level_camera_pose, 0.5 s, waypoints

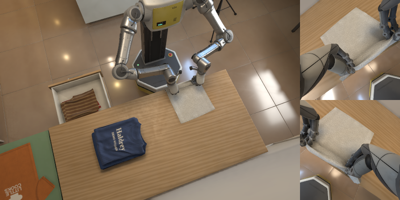R 188 1606 662, -5 90 43, 39 41 -82, 4, tips 16 37 136, 24 56 135, 7 57 135, -12 52 132. L 351 1614 728, -22 90 38, -22 -42 88, 0, tips 17 -40 136, 25 -56 135, 7 -56 136, -11 -52 131. Base. Camera 2459, 0 94 33, 100 0 0
R547902416495590543539541418004t500500500i500500500m500500500r500500500 L588904432478590538478458588000t500500500i500500500m500500500r500500500 B500500500

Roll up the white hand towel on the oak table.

R547901416494590544538542418000t503528490i498489495m500493498 L588903432477590538478457588000t504472489i498510496m499507497
